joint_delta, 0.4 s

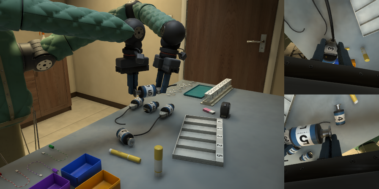R joints 116 -8 -104 79 -61 80 91, 677 350 995, -1 -2 -100, -19 -98 2, 4. L joints -39 121 38 102 124 -78 -79, 725 450 991, -7 -21 -98, 96 -28 -1, 30. Torso joints 517. Camera 1300 -180 1265, -69 64 -33, 68 73 -1

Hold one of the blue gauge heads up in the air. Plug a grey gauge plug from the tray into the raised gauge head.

R499500501500497493498496 L500497499493498495491490
